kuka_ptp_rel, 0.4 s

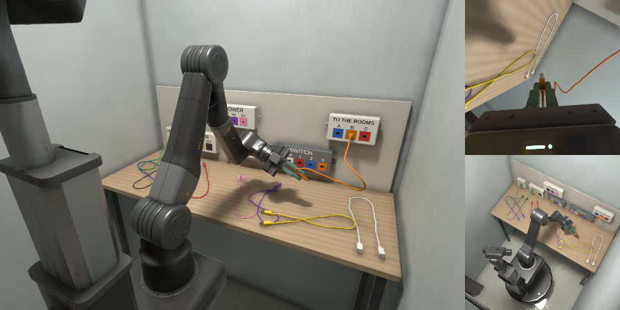R joints 5 37 109 -76 74 17, 466 -259 133, -12 -93 -36, 56 -36 75, 11. Torso joints 371. Base. Camera -345 -433 555, 81 43 -39, 46 -89 -2

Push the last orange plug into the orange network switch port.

PTP_REL {A1 6.91, A2 5.25, A3 7.04, A4 -34.73, A5 -0.21, A6 31.64}
GRIP(0.0)
